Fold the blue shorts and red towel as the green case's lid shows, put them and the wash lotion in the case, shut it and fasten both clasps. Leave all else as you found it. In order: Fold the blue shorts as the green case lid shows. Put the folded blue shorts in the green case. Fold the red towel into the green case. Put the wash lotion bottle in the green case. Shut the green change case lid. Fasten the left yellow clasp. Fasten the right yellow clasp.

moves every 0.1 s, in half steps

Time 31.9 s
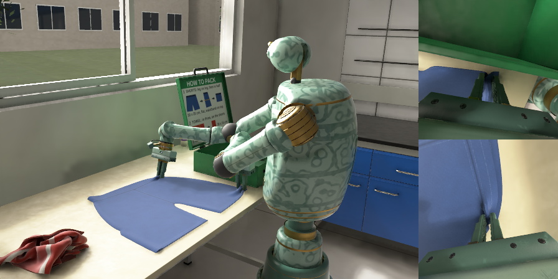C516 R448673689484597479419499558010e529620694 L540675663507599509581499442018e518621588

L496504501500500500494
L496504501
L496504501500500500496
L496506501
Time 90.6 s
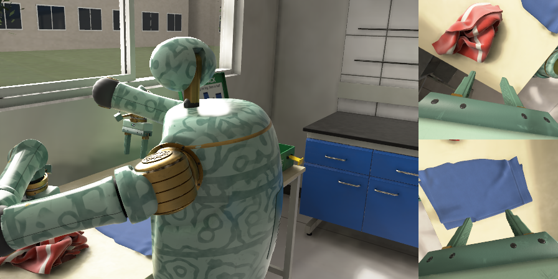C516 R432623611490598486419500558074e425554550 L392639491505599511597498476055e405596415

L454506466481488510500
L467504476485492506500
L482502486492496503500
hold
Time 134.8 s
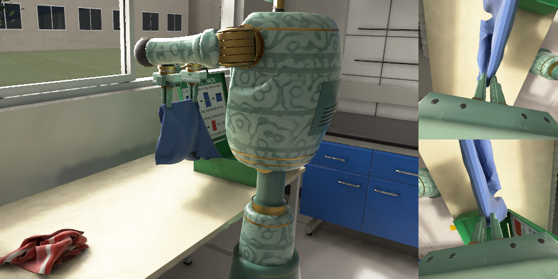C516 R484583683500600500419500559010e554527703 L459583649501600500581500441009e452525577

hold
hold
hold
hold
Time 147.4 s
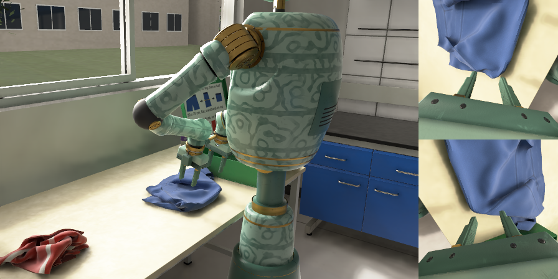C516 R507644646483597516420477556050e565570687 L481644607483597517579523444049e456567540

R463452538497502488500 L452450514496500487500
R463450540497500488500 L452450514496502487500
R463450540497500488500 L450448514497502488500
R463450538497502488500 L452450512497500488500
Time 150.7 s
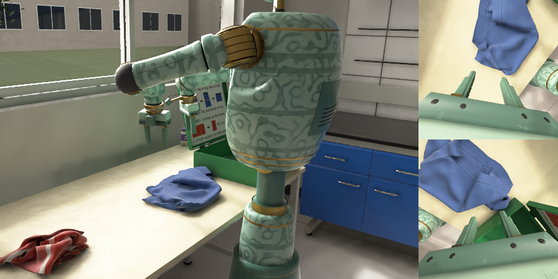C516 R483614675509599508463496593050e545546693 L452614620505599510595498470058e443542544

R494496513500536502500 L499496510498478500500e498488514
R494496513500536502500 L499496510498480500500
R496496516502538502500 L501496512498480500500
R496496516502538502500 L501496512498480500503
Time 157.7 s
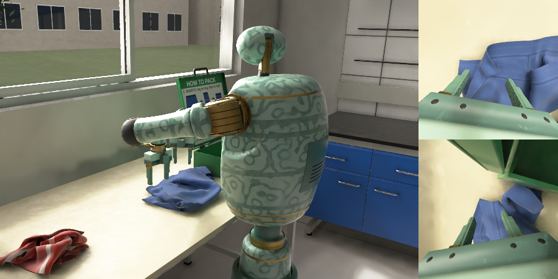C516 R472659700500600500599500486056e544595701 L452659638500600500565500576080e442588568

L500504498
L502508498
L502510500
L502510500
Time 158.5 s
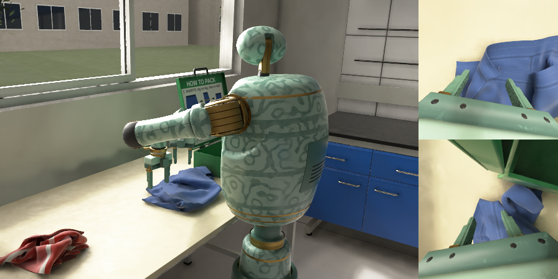C516 R472659699500600500599500486056e544595701 L452663638500600500565500576080e443591569

L502510500
L502510500
L502510500
L500510500
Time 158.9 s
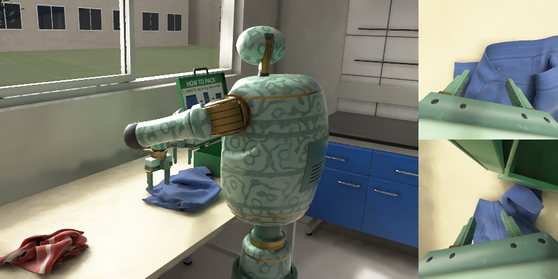C516 R472659699500600500599500486056e544595701 L452666638500600500565500576080e443592569

L500510500
L502510500
L502510500
L502510500
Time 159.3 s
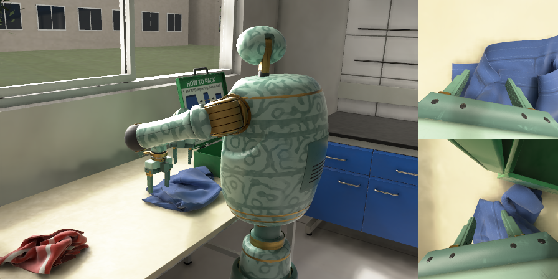C516 R472659699500600500599500486056e544595701 L452668639500600500565500576080e444593570

L502510500
L502512500
L500512500
L500510500
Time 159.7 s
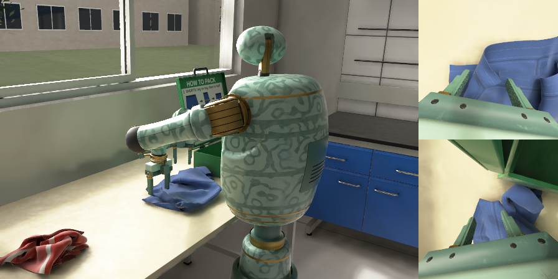C516 R472659699500600500599500486056e544595701 L452671639500600499565500576080e445595570

hold
L502500500
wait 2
L500500498500500500488
hold
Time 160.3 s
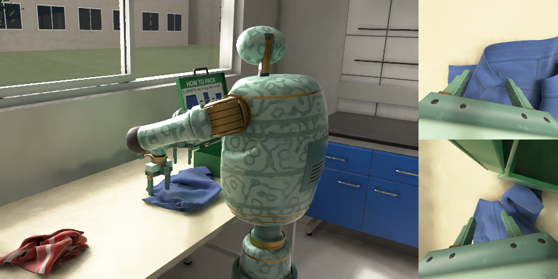C516 R472659699500600500599500486056e544595701 L452671639500600500565500576079e445595570

hold
hold
L502498500500500500488
hold
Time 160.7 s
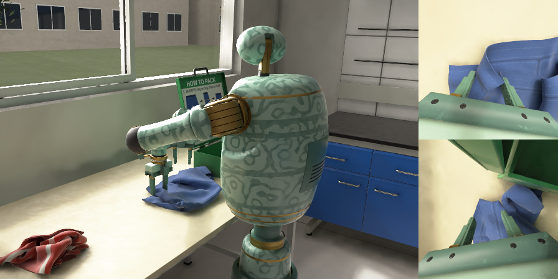C516 R472659699500600500599500486056e544595701 L452671639500600499565500576056e445595570

hold
L500500500502500500490
L500500500502500500490
L500500498500500500497
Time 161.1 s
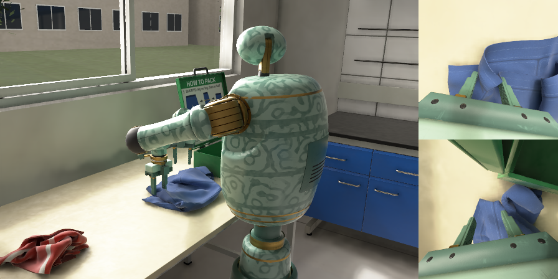C516 R472659699500600500599500487056e544595701 L452671639500600500565500576046e445595570

hold
hold
hold
hold
hold
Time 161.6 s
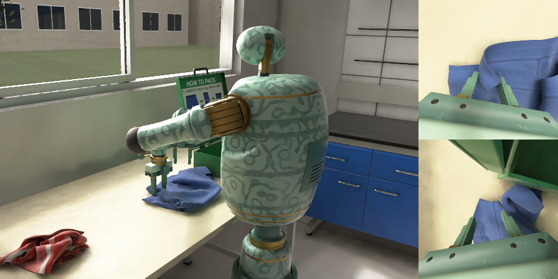C516 R472659699500600500599500486056e544595701 L452671639500600500565500576043e445595570

hold
hold
L502498500500500500490
hold
L500498500500500500497
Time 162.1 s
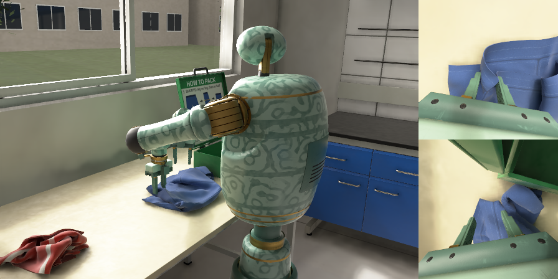C516 R472659699500600500599500486056e544595701 L452671639500600500565500576033e445595570

hold
hold
L500500500500500500490
hold
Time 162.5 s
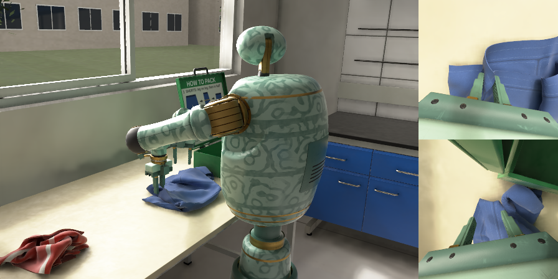C516 R472659699500600500599500486056e544595701 L452671639500600500565500576021e445595570

L502500498500500500497
hold
hold
L500498500500500500491
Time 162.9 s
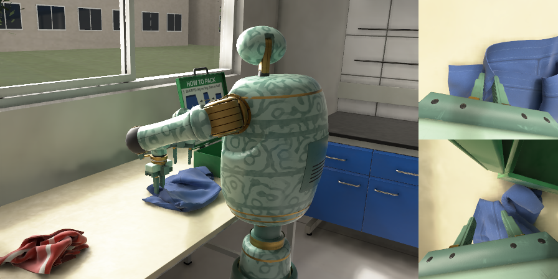C516 R472659699500600500599500486056e544595701 L452671639500600500565500576018e445595570

L500498500500500500491
L500498500500500500495
hold
hold
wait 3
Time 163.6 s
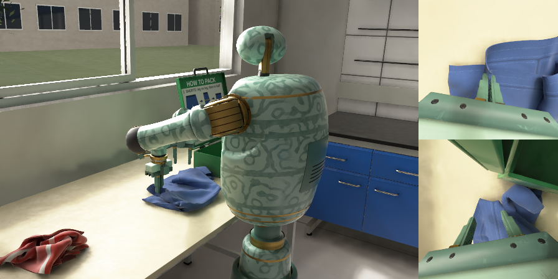C516 R472659699500600500599500486056e544595701 L452671639500600500565500576004e445595570

R502512500
R504526500
R506534501
R504530502
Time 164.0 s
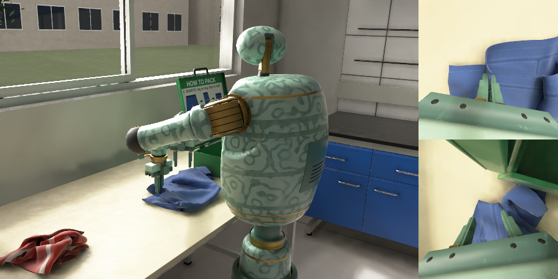C516 R473664700501600500599499487056e545597700 L452671639500600500565500576004e445595570

R504518500
R502506500
hold
hold
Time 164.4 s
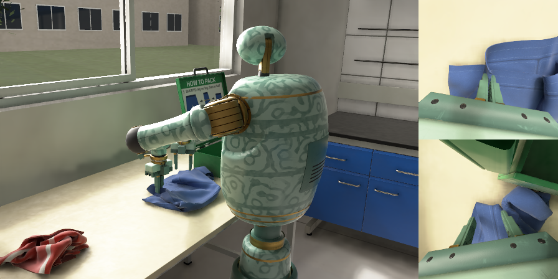C516 R473666700500600500599500487056e545598700 L452671639500600500565500576004e445595570

hold
R500502500
R500504500
R500508498500500502500
R500508498
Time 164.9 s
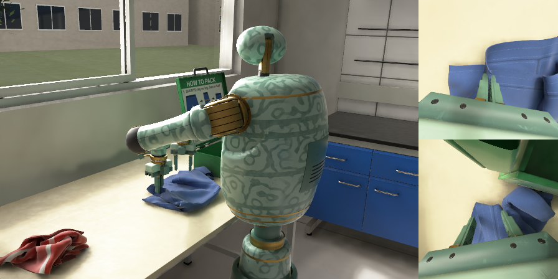C516 R473668700500600500599500487056e545599699 L452671639500600500565500576004e445595570

R500508500
R500508500
R500508500
R502506500
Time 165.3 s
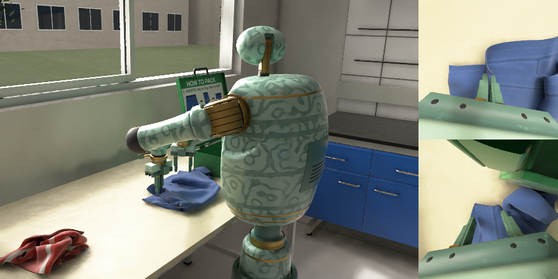C516 R473669700500600500599500487056e545600699 L452671639500600500565500576004e445595570

R502506500
R500508500
R500508498
R500508498
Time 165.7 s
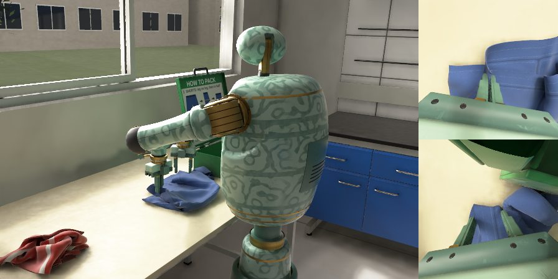C516 R473671700500600500599500486056e544600698 L452671639500600500565500576004e445595570

R500508500
R500508500
R500508498
R502508498
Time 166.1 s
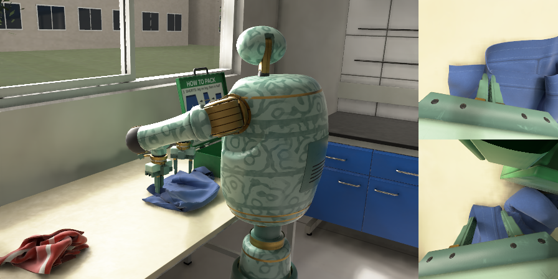C516 R473673700500600500599500487056e544601698 L452671639500600500565500576004e445595570

R502510500502500500497
R502510500
R500500500500500500500
R500498500
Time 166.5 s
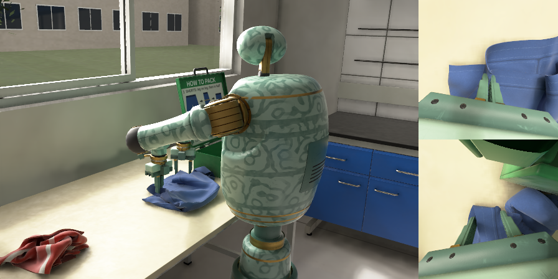C516 R473674700500600500599500487053e544602697 L452671639500600500565500576004e445595570

hold
hold
hold
R500500500500500502503
hold
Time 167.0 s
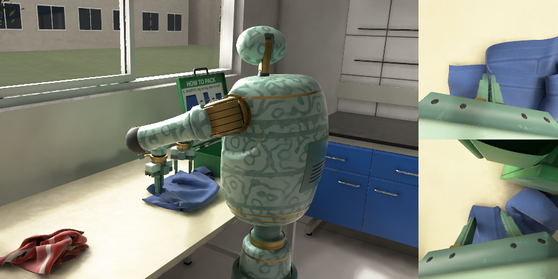C516 R473674700500600500599500487054e544602698 L452671639500600500565500576004e445595570

hold
R500502498500500500497
R500504498
R500504500500500500496
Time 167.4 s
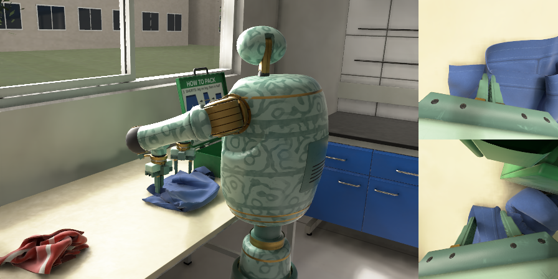C516 R473674700500600500599500487049e544602697 L452671639500600500565500576004e445595570

hold
R500504500500500500495
hold
R500504500500500502497
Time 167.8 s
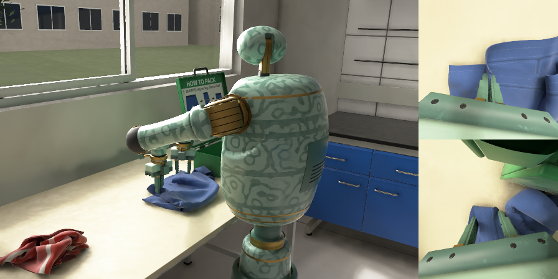C516 R473674700500600500599500487042e544602697 L452671639500600500565500576004e445595570

hold
R500504500502500500496
hold
R500502500500500502494
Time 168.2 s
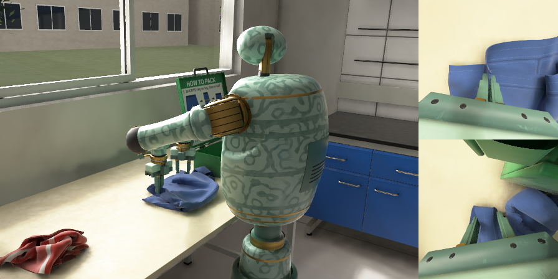C516 R473674700500600501599500487039e544602697 L452671639500600500565500576004e445595570

hold
R500504500500500500495
hold
R500504500500500500497
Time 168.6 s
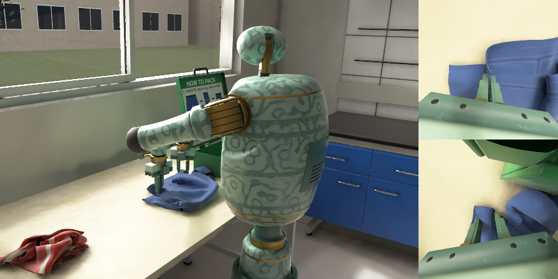C516 R473674700500600500599500487026e544602697 L452671639500600500565500576004e445595570

hold
R500504500500500502496
hold
R500504500500500500492
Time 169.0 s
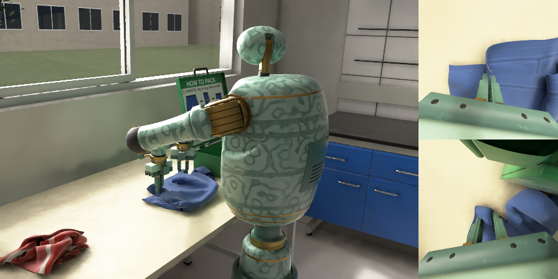C516 R473674700500600500599500487015e544602697 L452671639500600500565500576004e445595570

hold
R500504500500500500496
hold
R500504498500500500497
hold
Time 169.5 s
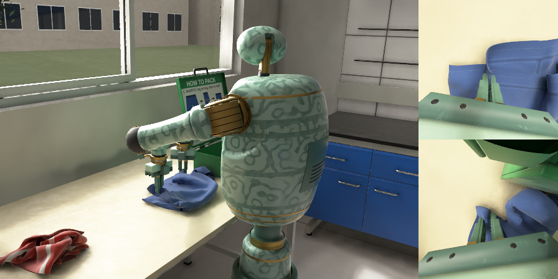C516 R473674700500600500599500487012e544602697 L452671639500600500565500576004e445595570

R502504500500500500494
R502504500500500502494
R500506500500500500495
R500504500500500500495
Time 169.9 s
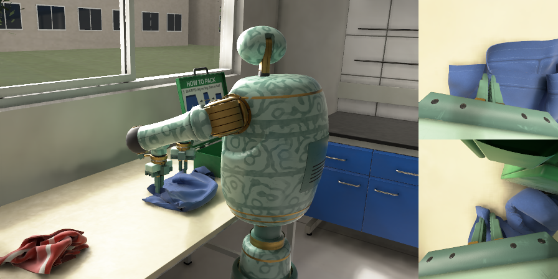C516 R473674700500600500599500487010e544602697 L452671639500600500565500576004e445595570

R502504498502500500495
hold
hold
hold
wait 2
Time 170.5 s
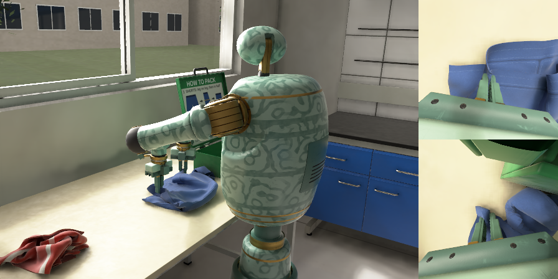C516 R473674700499600501599501487010e544602698 L452671639500600500565500576004e445595570

R500498498 L498490498502506498500
R500490496 L495482493504512499500
R501480492 L491470489506518497500
R499472490500498502500 L490464487508522497500
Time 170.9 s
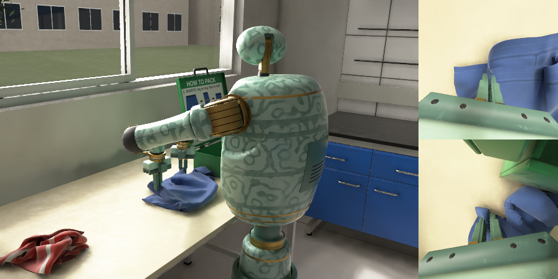C516 R473672699499600501599501487009e545601698 L451667638502600503571497570004e443594567

R499468490502498502500 L490460487509526495500
R501466490 L490460487509526495500
R501466490502498500500 L490462487509526495500
R499468490 L488464484510526497500
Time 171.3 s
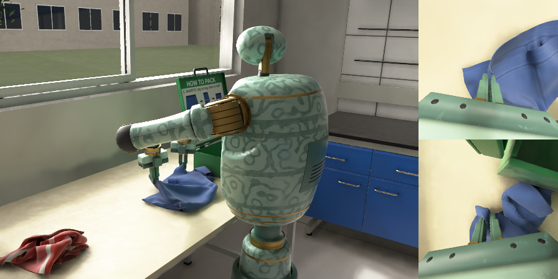C516 R473664697498600502599502488009e546598700 L448658634506599510584489553004e439591559

R499468490500498502500 L488468484512526499500
R501468490 L488470484514526504500
R501468488502498502500 L486474484515526506500
R502470486 L484476484517524506500
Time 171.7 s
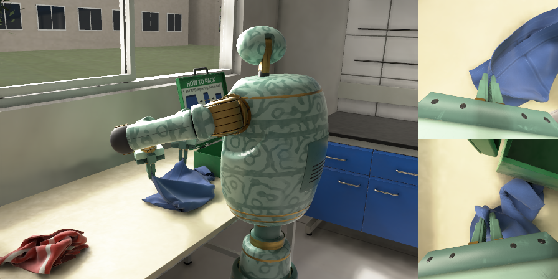C516 R473658694496600503599504490009e547595702 L445652631506598519593487535004e437590550

R500470486502498502500 L486476484517524506500
R500470486503498504500 L486476484517526506500
R502470484503496504500 L486478484517526506500
R502470484503496504500 L486478484517524506500
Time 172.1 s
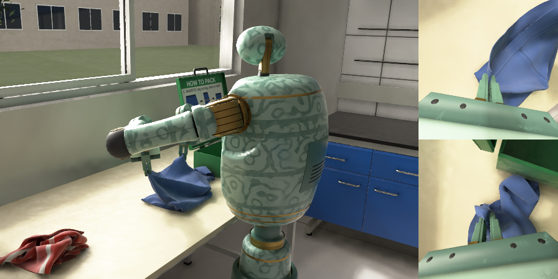C516 R473651691493600505599507492009e548593704 L442647628506595531598488515004e436590540

R500472484503498504500 L486476484517524506500
R502472482503498504500 L486476484517526506500
R502472482503498504500 L486478482517526506500
R502472482505498505500 L486476484517526506500
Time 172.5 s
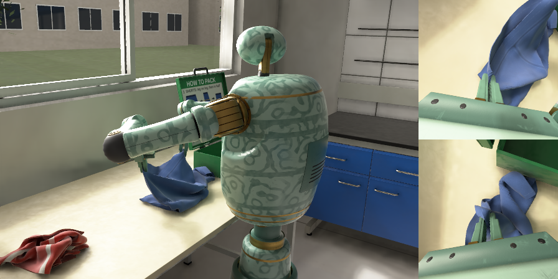C516 R473645688489599508599511494009e549590705 L439642625509591541600492495004e436590531

R502472482505496505500 L488476484517526508500
R502472482503496504500 L486478482517524508500
R500472482503498504500 L486476482519524506500
R500472482503498504500 L488476482517526506500
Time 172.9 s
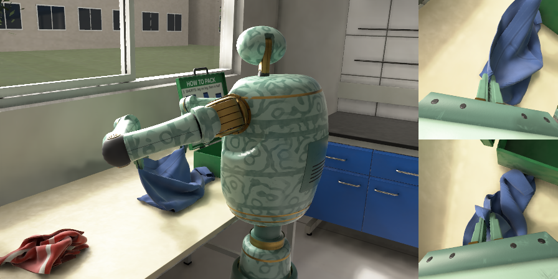C516 R473640684485598511599515496009e549587706 L436637621513585551597500477004e438590522

R502472482503496504500 L488476482517526506500
R502472482503496504500 L488476484517526506500
R502472482503498504500 L488476484517526506500
R500472482503498504500 L488478482517524506500
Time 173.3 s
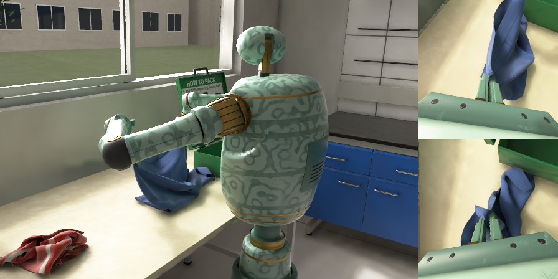C516 R474634680482597513598519499009e548584706 L433633618519579558591508459004e439590516

R500476486503498504500 L490482485515520506500
R501484490504498502500 L493484489511514505500
R503492494 L499492496506508503500
hold
